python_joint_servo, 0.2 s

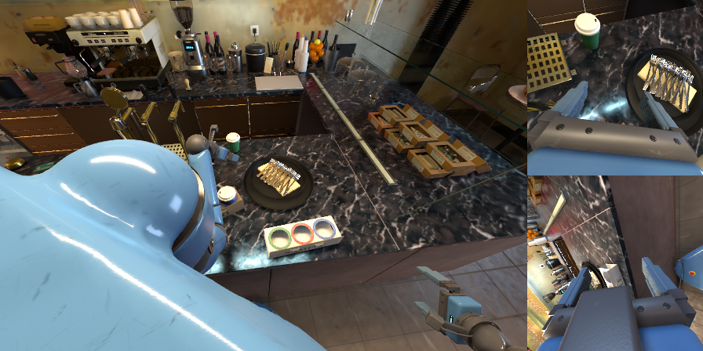R joints 20 -3 132 38 -100 47, 470 -211 1098, 54 45 -71, -54 -45 -71, 94. L joints 55 19 110 23 -93 152, 462 606 1114, 62 20 -76, 31 -95 0, 94. Torso joints 785. Base. Head 41 49. Camera 89 52 1709, 50 44 -75, 66 -75 0
right.servo_j([0.344, -0.058, 2.310, 0.667, -1.740, 0.825])
right.gripper.move(0.094)
left.servo_j([0.956, 0.323, 1.913, 0.400, -1.628, 2.649])
left.gripper.move(0.094)
torso.move(0.785)
base.move(0.000, 0.000, 0.000)
head.move(0.720, 0.850)

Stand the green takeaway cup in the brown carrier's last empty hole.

left.servo_j([0.930, 0.444, 1.765, 0.375, -1.560, 2.683])
